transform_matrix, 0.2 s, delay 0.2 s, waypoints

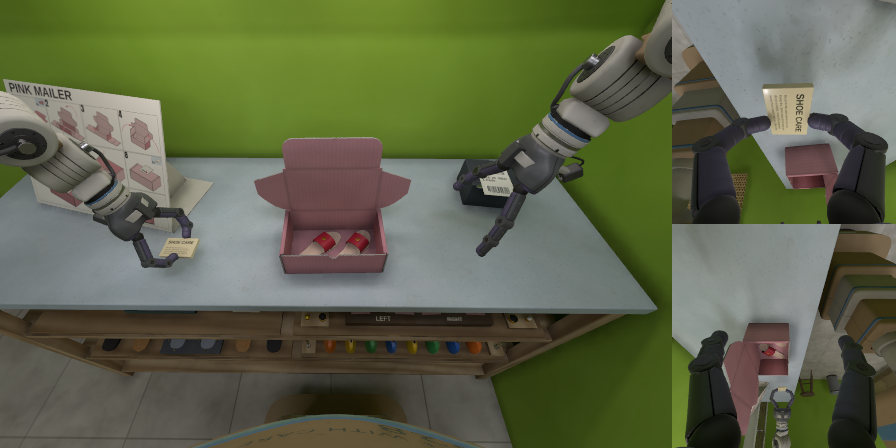R 414 -235 184, 1 35 -94, -100 4 0, 126, tips 0 -75 146, 0 74 147. L 420 323 63, -2 -35 -94, 100 -9 1, 39, tips 0 34 132, 0 -22 131. Base. Head 0 50. Camera 100 0 533, 64 0 -77, 0 -100 0
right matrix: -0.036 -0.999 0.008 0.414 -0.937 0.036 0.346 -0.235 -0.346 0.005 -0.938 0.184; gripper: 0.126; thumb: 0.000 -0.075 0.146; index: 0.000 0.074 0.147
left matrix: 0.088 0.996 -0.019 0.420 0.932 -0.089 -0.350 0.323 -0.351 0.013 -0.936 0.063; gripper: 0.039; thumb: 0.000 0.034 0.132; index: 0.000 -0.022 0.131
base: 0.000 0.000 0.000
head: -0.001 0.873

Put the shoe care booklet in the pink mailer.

right matrix: -0.030 -0.999 0.015 0.414 -0.939 0.034 0.343 -0.235 -0.343 -0.004 -0.939 0.184; thumb: 0.000 -0.075 0.145
left matrix: 0.095 0.995 -0.025 0.419 0.933 -0.098 -0.345 0.321 -0.346 0.010 -0.938 0.063; gripper: 0.024; thumb: 0.000 0.030 0.131; index: 0.000 -0.018 0.130
